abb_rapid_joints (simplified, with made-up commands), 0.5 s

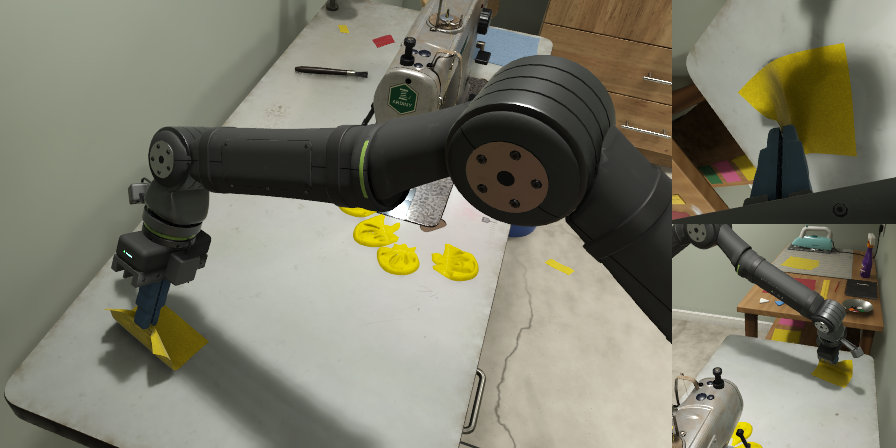R joints 56 69 44 30 66 -4, 522 -569 57, 41 20 -89, -80 -39 -46, 2. Camera 529 -50 718, -32 -62 -71, -91 42 5
MoveAbsJ [56.2,69.0,43.9,29.6,66.3,-4.4], v10, fine, tool0;
g_MoveTo 1.6;

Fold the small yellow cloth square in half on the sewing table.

MoveAbsJ [62.5,73.2,45.0,43.5,68.1,-17.8], v150, fine, tool0;
g_MoveTo 0.0;
